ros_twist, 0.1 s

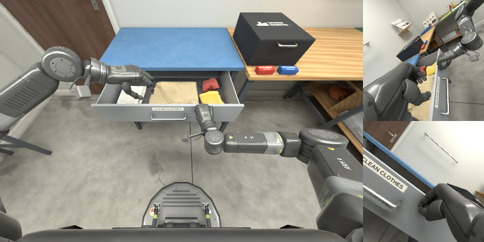R 521 -81 105, 63 7 -77, 77 8 63, 0, tips 15 39 124, 21 50 125, 4 44 122, -12 47 120, -27 53 109. L 479 135 274, 13 -28 -95, -42 85 -31, 31, tips 15 -24 124, 21 -69 125, 4 -70 125, -12 -71 121, -28 -72 109. Base. Head 0 48. Camera 145 1 599, 54 0 -84, 0 -100 0

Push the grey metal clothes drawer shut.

right_twist: {linear: {x: 0.093, y: 0.002, z: -0.002}, angular: {x: 0.03, y: -0.14, z: 0.05}}
right_gripper: {position: 0.000}
right_thumb: {thumb_x: 0.000, thumb_y: 0.000, thumb_z: 0.000}
right_index: {index_x: 0.000, index_y: 0.000, index_z: 0.000}
right_middle: {middle_x: 0.000, middle_y: 0.000, middle_z: 0.000}
right_ring: {ring_x: 0.000, ring_y: 0.000, ring_z: 0.000}
right_little: {little_x: 0.000, little_y: 0.000, little_z: 0.000}
left_twist: {linear: {x: 0.000, y: 0.000, z: 0.000}, angular: {x: 0.00, y: 0.00, z: 0.00}}
left_gripper: {position: 0.031}
left_thumb: {thumb_x: 0.000, thumb_y: 0.000, thumb_z: 0.000}
left_index: {index_x: 0.000, index_y: 0.000, index_z: 0.000}
left_middle: {middle_x: 0.000, middle_y: 0.000, middle_z: 0.000}
left_ring: {ring_x: 0.000, ring_y: 0.000, ring_z: 0.000}
left_little: {little_x: 0.000, little_y: 0.000, little_z: 0.000}
cmd_vel: {linear: {x: 0.000, y: 0.000}, angular: {z: 0.00}}
head: {pan: 0.00, tilt: 0.00}
